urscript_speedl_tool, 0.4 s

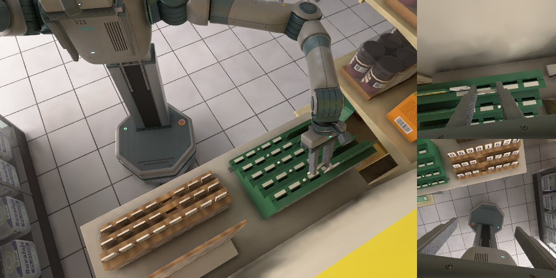R -253 507 478, 0 100 0, -99 0 -14, 128. L 377 829 295, 20 90 -38, -88 -1 -48, 43. Base. Camera 1150, 1 90 43, 100 -1 0

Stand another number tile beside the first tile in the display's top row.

speedl(in_tool([0.001, 0.001, 0.000, 0.00, 0.00, 0.00]), a=5) # right
rq_move(0) # right
speedl(in_tool([0.004, -0.014, 0.064, 0.00, 0.00, 0.00]), a=5) # left
rq_move(190) # left
set_base([0.000, 0.000, 0.000])
